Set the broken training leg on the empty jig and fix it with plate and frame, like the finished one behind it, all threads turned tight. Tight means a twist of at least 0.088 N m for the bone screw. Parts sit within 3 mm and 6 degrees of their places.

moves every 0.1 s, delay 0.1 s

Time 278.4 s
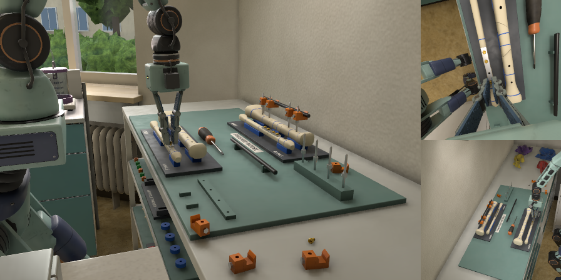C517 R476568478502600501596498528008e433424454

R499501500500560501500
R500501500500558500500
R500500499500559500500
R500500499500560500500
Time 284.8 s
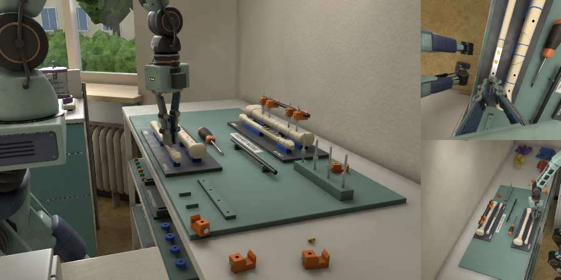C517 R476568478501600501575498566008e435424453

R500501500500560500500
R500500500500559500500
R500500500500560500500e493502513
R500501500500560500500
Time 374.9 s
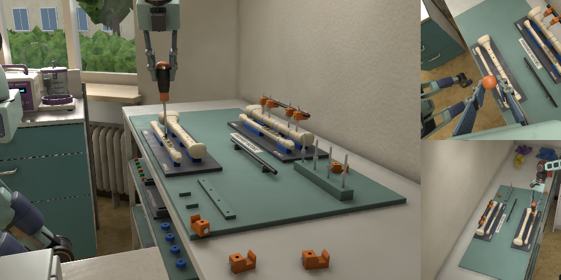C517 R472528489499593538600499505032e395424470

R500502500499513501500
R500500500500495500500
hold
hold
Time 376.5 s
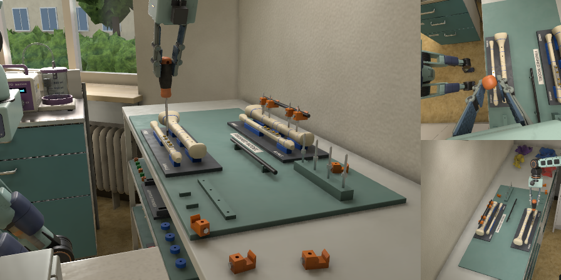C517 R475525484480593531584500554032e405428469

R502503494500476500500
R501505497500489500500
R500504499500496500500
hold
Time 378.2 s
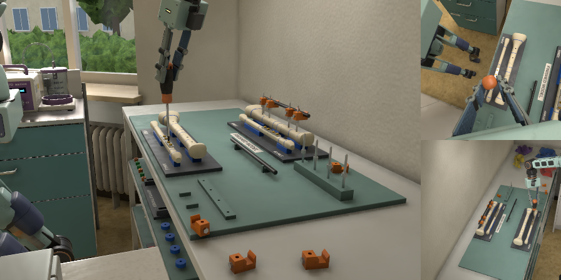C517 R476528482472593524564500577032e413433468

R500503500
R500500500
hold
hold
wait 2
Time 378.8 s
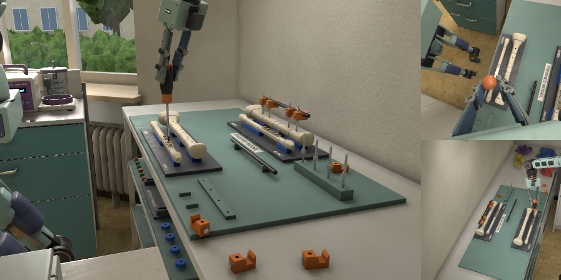C517 R476528482472593524564500577032e413433468

hold
R500500499500502500500
R500501499500509500500
R500501499500516500500
R499502499499519500500
R499502499499519500500
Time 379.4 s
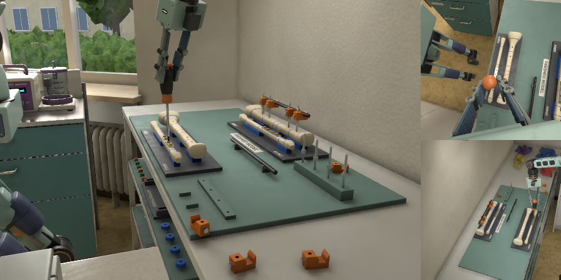C517 R476528482475593528573499568032e411432468

R499502499499519500500
R499502499499519500500
R499501499499519500500
R499502499500520500500
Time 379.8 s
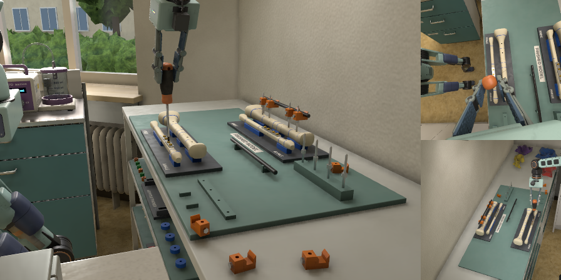C517 R475529482484593533589499545032e406429468

R499502499500520500500
R499502500499519500500
R499502500499520501500
R499502500499519501500
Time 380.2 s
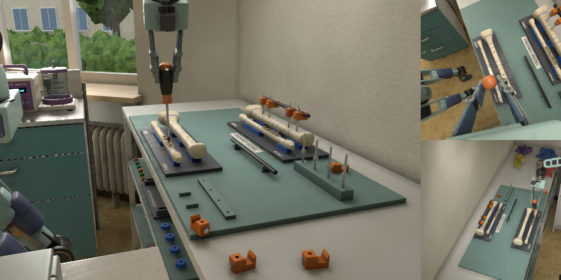C517 R474529481495593537599499517032e400426468

R499502499500519500500
R499502500499518500500
R501500500500495500500
hold
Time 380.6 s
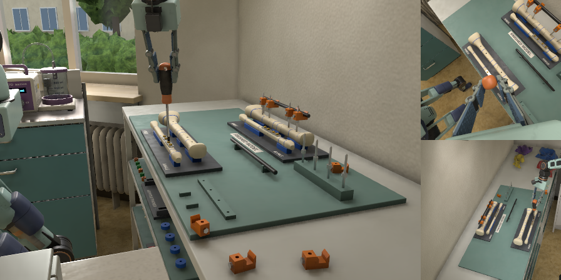C517 R474528481505593538599499489032e394423469

hold
hold
hold
R500496500
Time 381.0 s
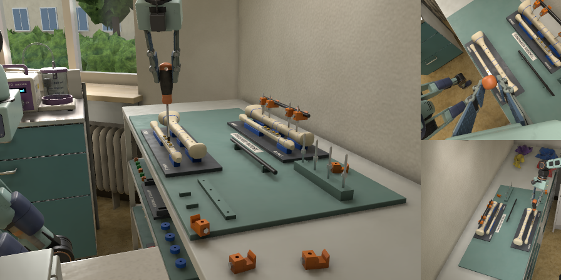C517 R474528481501593538600499500032e396424468

R500493500
R500492500
R500494500500498500500
R502496499499490501500
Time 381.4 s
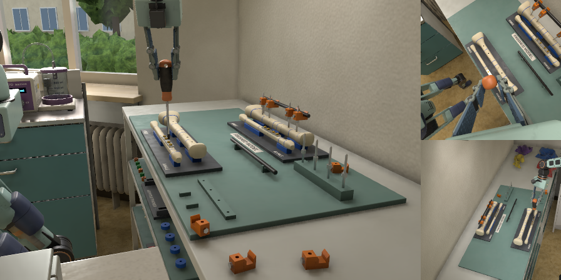C517 R474526481501593538600499500032e395424468

R504499497499480501500
R505500494500467500500
R505500491500458500500
R505500491500460500500
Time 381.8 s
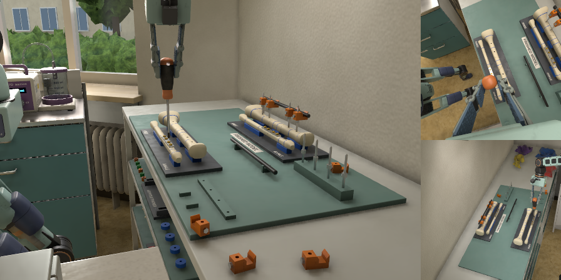C517 R476525480489593535595500530032e402427467

R504501493500466500500
R502503495500478500500
R501505498500490499500
hold
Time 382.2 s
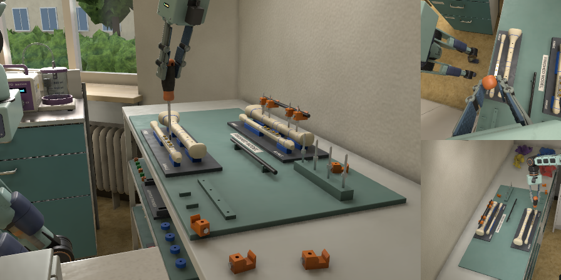C517 R477526477473593525569500572032e413433466

R500501500500499500500
hold
R500500500
hold
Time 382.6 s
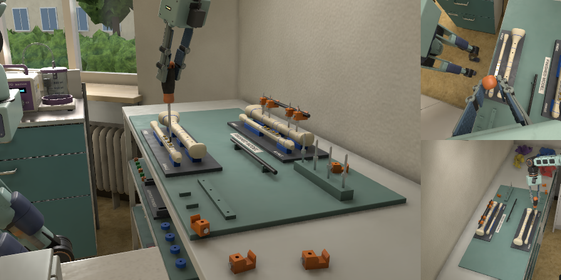C517 R477527477473593524567500574032e413434466

hold
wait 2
R500501500
R500503500
R500503500
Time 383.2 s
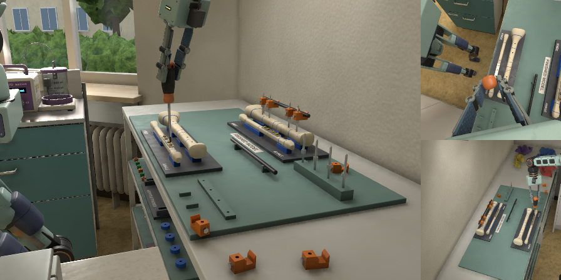C517 R477527477473593524567500574032e413433466

R500502500
R500502500
hold
R500502499
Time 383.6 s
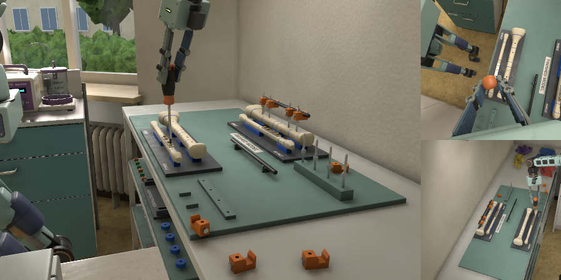C517 R477528477473593525567500574032e414434466

R500503499
R500500500500500500500
R500500500
hold
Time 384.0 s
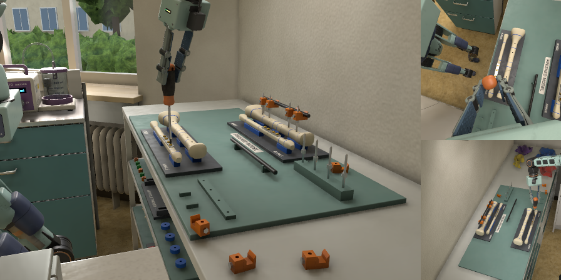C517 R477528476473593525567499574032e414434466

hold
hold
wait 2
R500500499500505500500
R499501499499513500500
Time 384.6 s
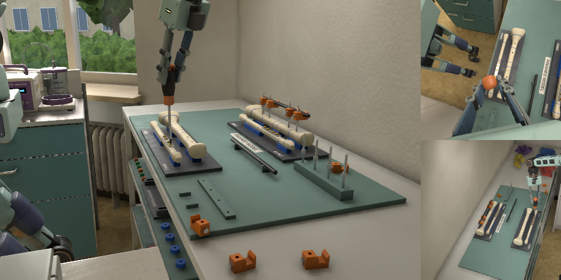C517 R477528477473593525568499574032e414434466

R499502499499518500500
R499502499499519500500
R499502499500520501500
R499502499500519501500
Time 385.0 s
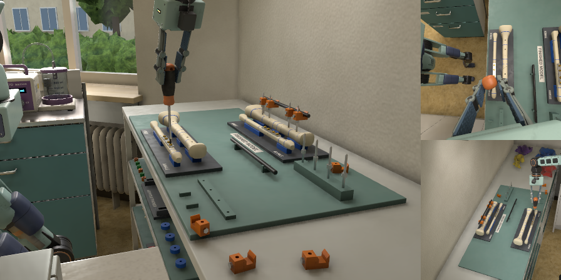C517 R477528476481593532585499553032e410431465

R499502500499519501500
R499502500499519501500
R498503500499519500500
R498502500499519500500
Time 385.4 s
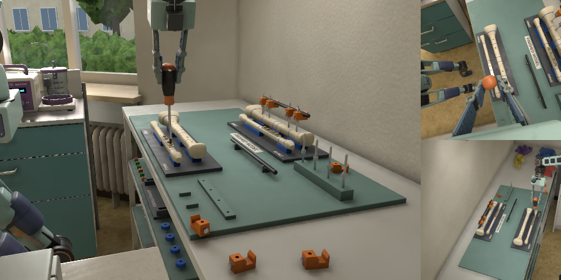C517 R477528476491593536597499526032e405428465

R499503500499519501500
R499503500500520501500
R498502500500519501500
R498501500499519501500
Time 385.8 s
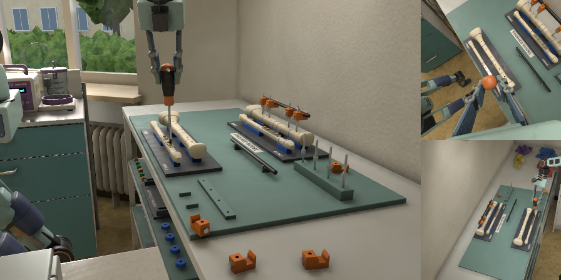C517 R476528476502593538600499497032e399425466

R499502501499519501500
R499502500500519501500
R499502500500519501500
R499502501500519501500
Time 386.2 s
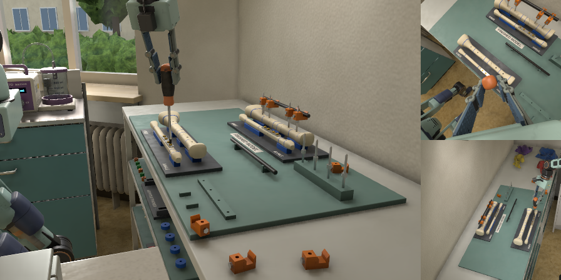C517 R476528476512593536595500468032e392423468

R499502501499514501500
R499502500500507501500
hold
hold
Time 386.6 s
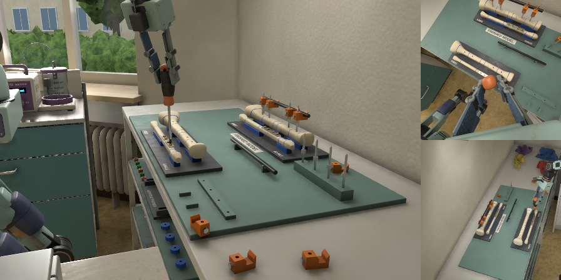C517 R475528476518593533588500453032e388421469

R500500500500500500500
hold
hold
hold
hold
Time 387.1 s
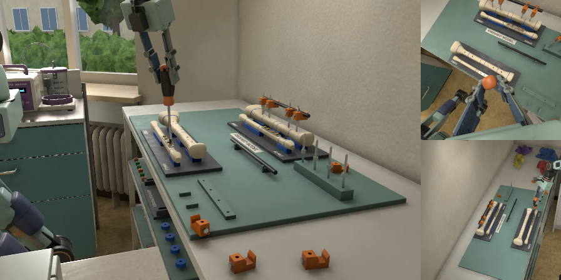C517 R475528476518593533588500453032e387421468

R500490501
R501481503498499500500
R505476512493498498500
R509480522487495497500
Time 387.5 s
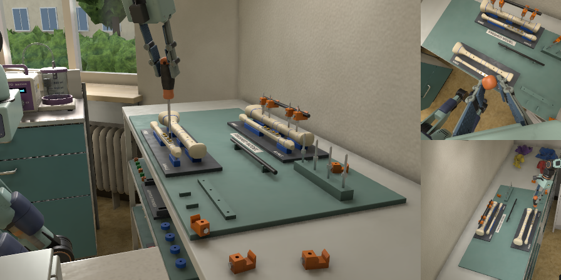C517 R476523477518593531589498454032e386421469

R512493532479491496500
R515507538471488496500
R517517541466486496500
R517520540465486497500
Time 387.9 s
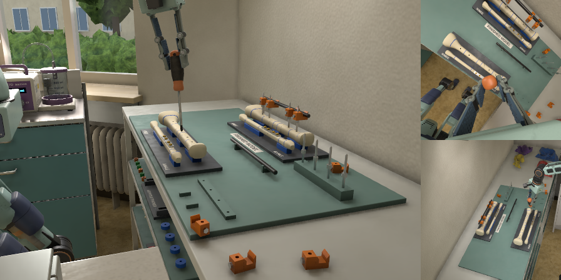C517 R481522491521598499594480471032e385420475

R516522538464485499500
R515523536463485501500
R515524535463487503500
R514525535464489504500
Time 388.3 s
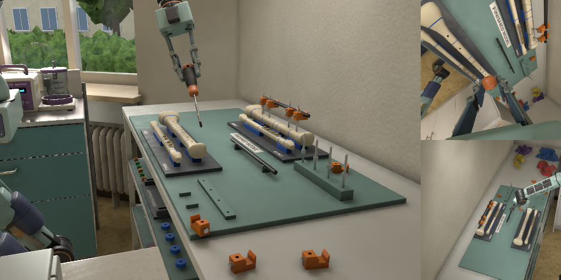C517 R487532508526584453596474506032e401430495

R513527534467491505500
R513529533471492506500
R512533530477494506500
R510537526481496505500
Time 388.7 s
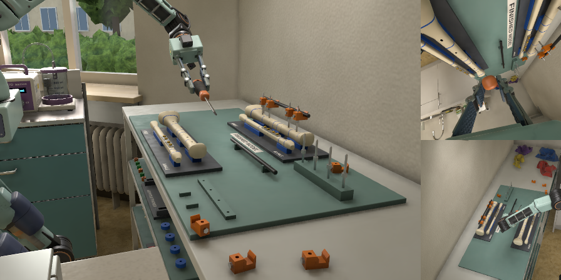C517 R493544523528556422596490527032e415457523

R508540519487497503500
R506543513493498502500
R503543507497499501500
R501540503499499500500
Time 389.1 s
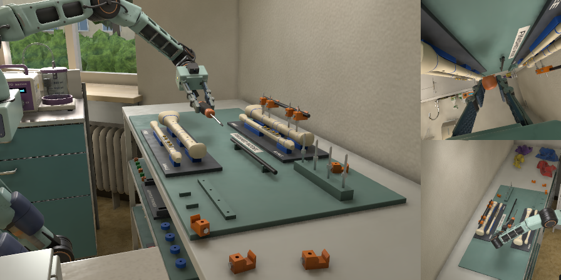C517 R496562531528543414595500531032e421486536

R500531500
R500522499
R500516500
R500513500
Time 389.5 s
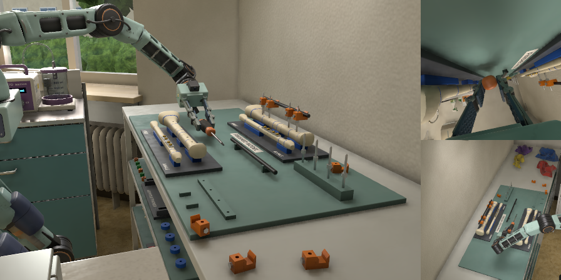C517 R496574531529543414595500531032e422498538

R500510500
R500508500
hold
hold
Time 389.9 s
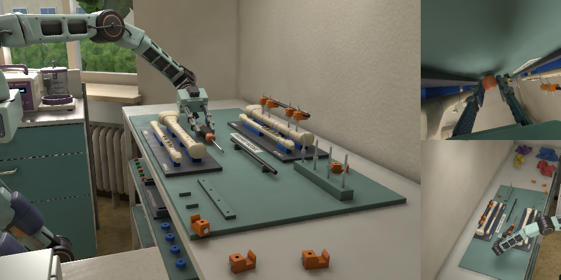C517 R496579531529543414595500531032e423502538

hold
hold
R500500500
R500501500
R500503500
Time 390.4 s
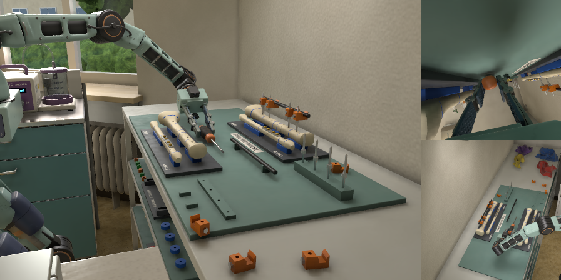C517 R496579531529543414595500531032e423502538

R500504500
R500503500
hold
hold
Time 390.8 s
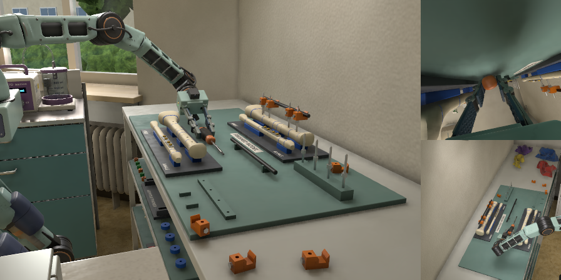C517 R496580531529543414595500531032e423504538

R500500500500500500511
hold
hold
hold
hold
